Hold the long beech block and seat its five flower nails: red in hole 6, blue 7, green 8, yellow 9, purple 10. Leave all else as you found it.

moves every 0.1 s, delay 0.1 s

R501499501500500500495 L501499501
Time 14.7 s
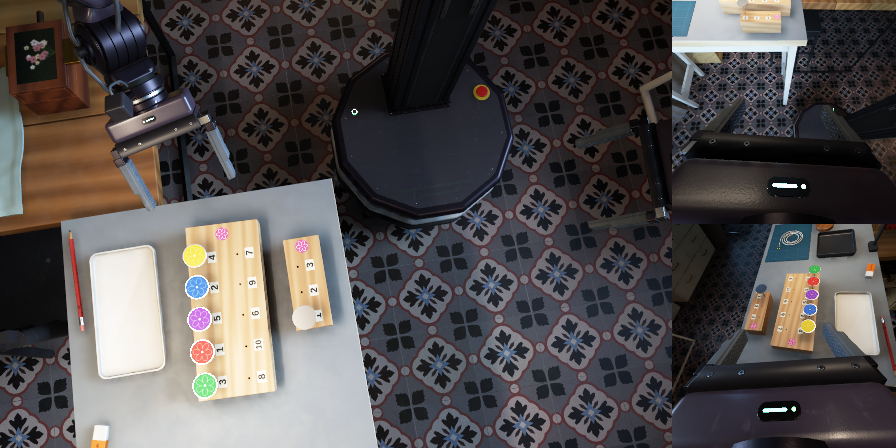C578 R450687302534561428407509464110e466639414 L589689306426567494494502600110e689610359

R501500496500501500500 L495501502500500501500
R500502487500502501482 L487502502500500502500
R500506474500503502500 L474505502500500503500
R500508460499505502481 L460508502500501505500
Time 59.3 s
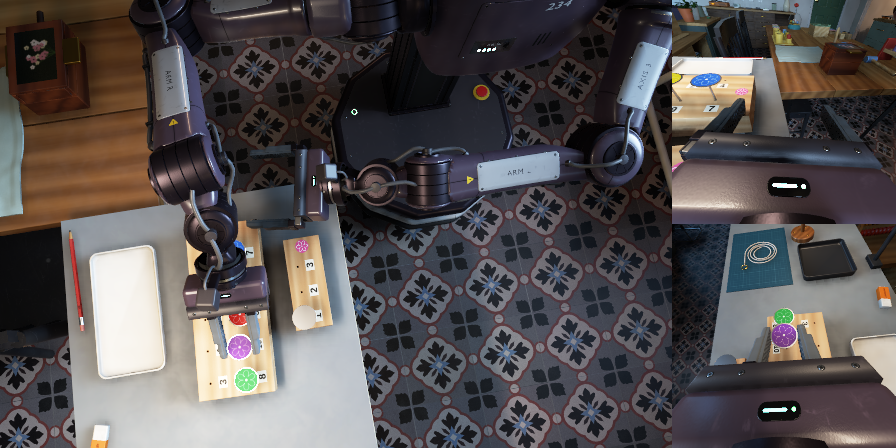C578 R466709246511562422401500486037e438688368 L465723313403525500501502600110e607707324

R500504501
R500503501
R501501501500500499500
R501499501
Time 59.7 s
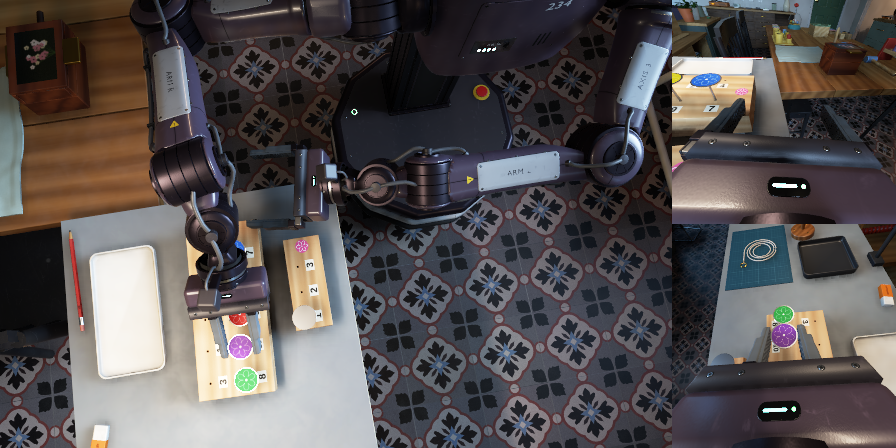C578 R466711246511562422401500486037e438688369 L465723313403525500501502600110e607707324

hold
hold
hold
R501498501
hold
R501498501
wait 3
R501504501
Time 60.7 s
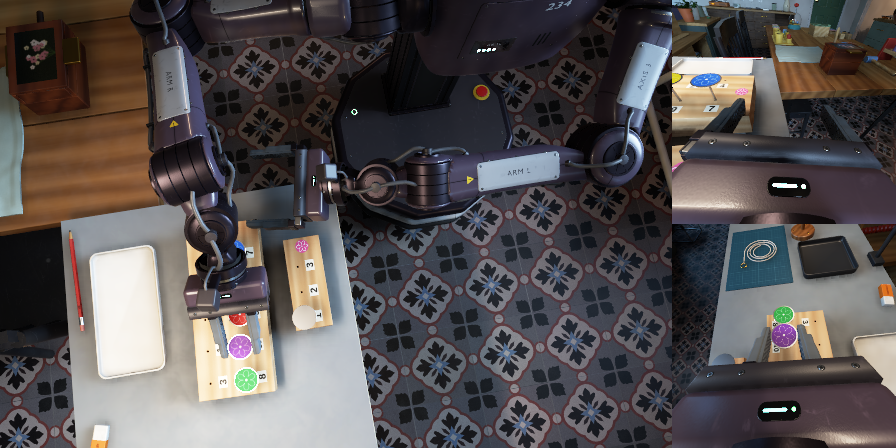C578 R466711246511562422401500487037e438688369 L465723313403525500501502600110e607707324

R501509501
R501513501
R501513501
R500509501
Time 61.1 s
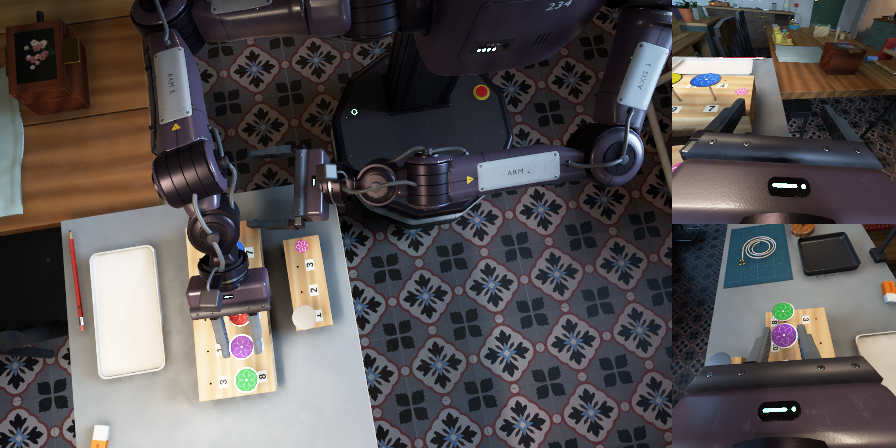C578 R466714246510562422401500487037e438689370 L465723313403525500501502600110e607707324

R500506501
hold
R501500501
hold
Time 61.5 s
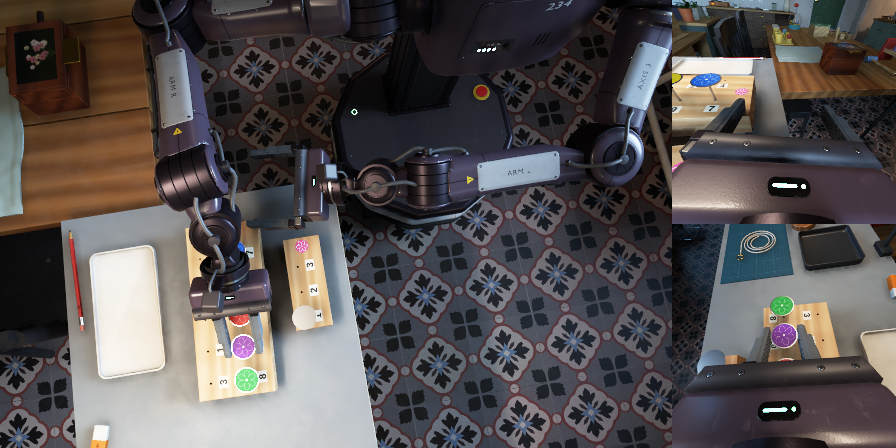C578 R466717246511562422401501486037e438690370 L465723313403525500501502600110e607707324

hold
hold
hold
R500500501
hold
hold
R500500501500500500512
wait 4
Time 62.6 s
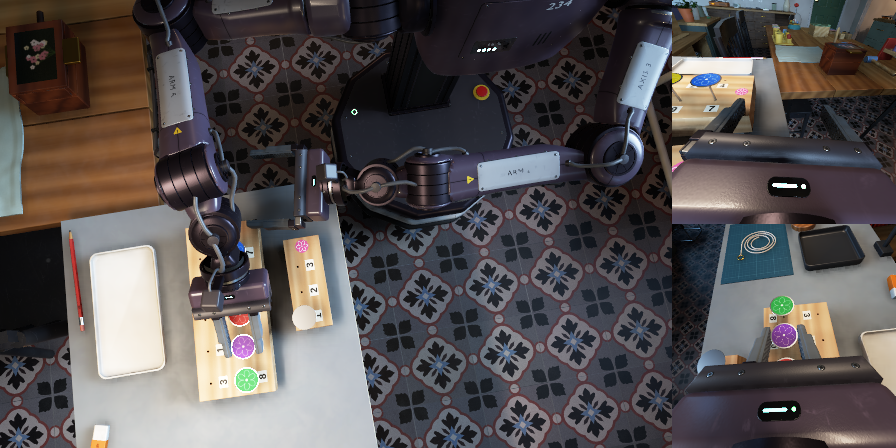C578 R466718246511562422401501486042e438690371 L465723313403525500501502600110e607707324

hold
hold
hold
R501488501 L503497501
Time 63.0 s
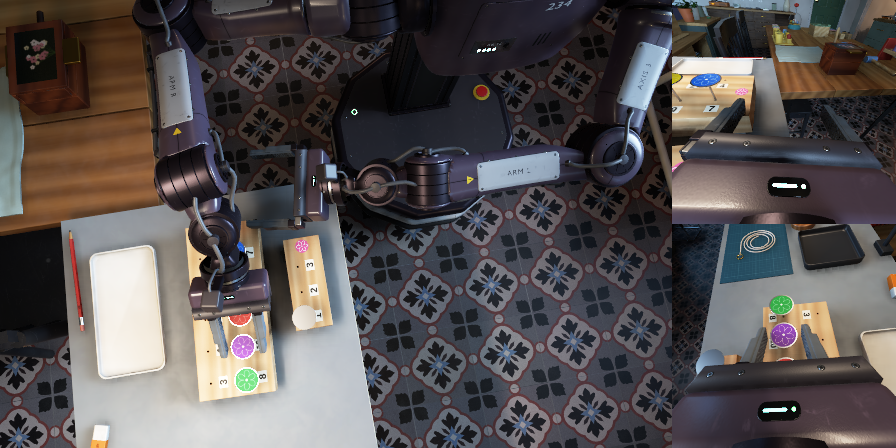C578 R466718246511562422401501486049e438690371 L465723313403525500501502600110e607707324

R501477503500500501516 L505488501
R500470511 L511471500
R498467520500500500536 L520460501
R497463526 L529461502
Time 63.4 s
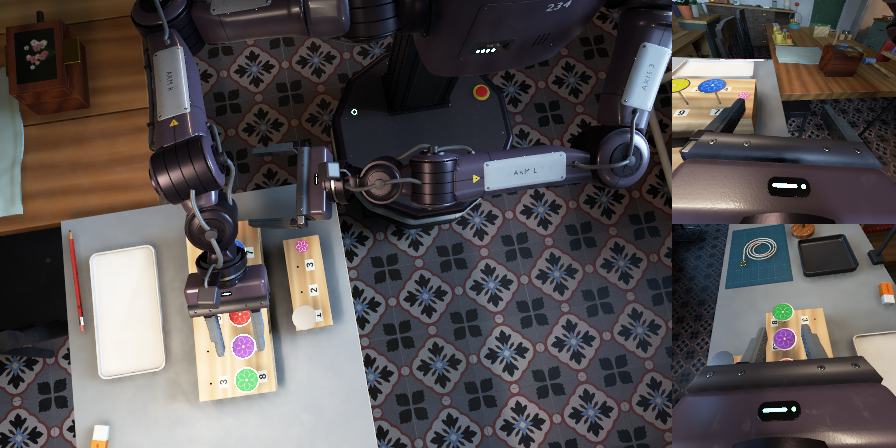C578 R465710248511562422401500486051e438690370 L467717312403526500501500600110e609704323

R497460528500500500538e500500503 L537467502
R497461528e499496502 L541471501
R498464526501500500516e498493502 L539475501
R499472520 L530482501
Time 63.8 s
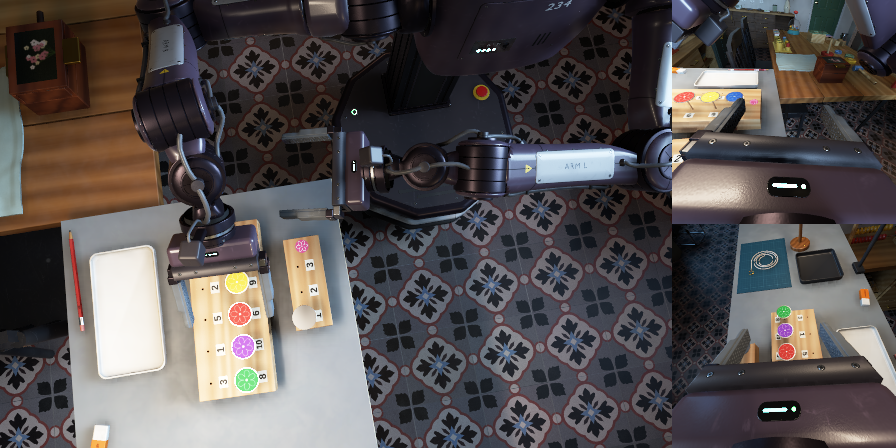C578 R464693260511562422401500487104e438691372 L482702313403526500500500600110e623700320

R499482513 L519488501
R499492506 L508494501
L502498501
hold
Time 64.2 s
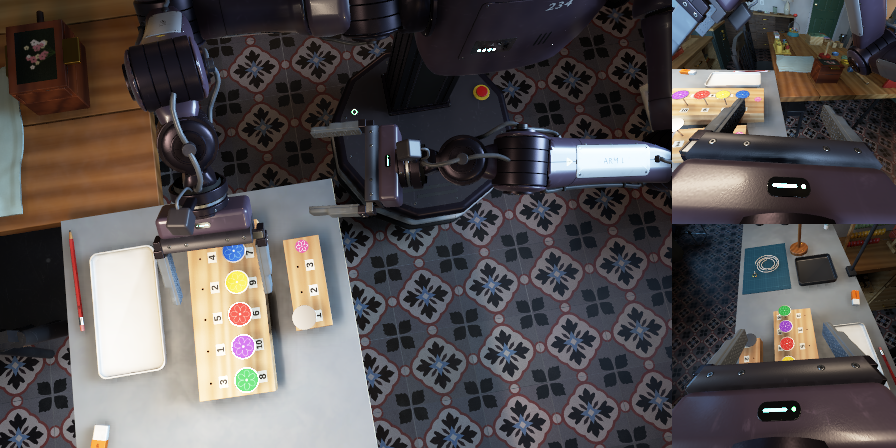C578 R463685266511562422401500487110e438689371 L491696312403526501501500600110e631698319

hold
hold
hold
hold
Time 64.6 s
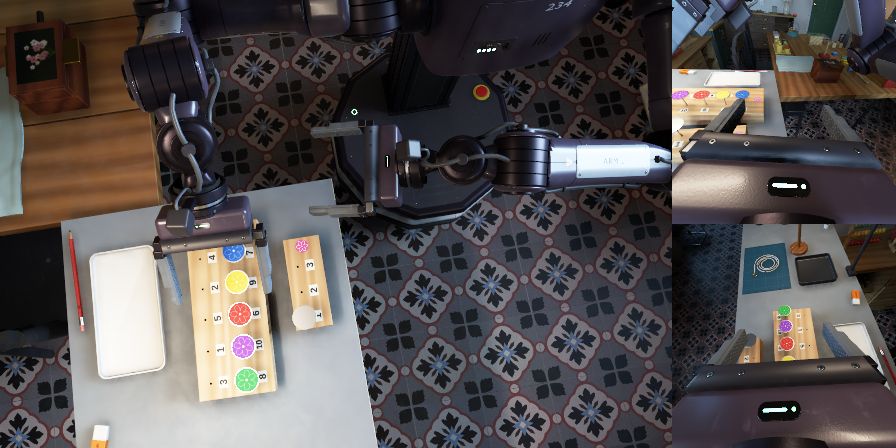C578 R463685266511562423401501487110e438689371 L491696312404526501501500600110e631698320

hold
L501499501
hold
hold
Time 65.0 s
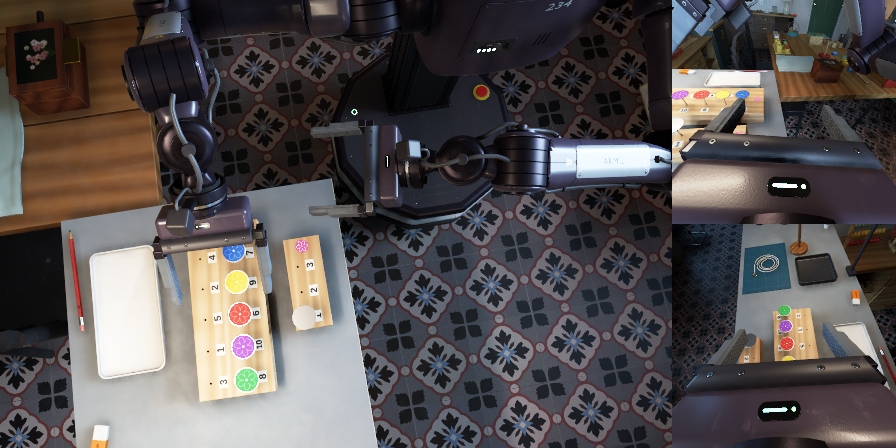C578 R463685266511562423401500487110e438689371 L491696312403526501501500600110e631698320

done
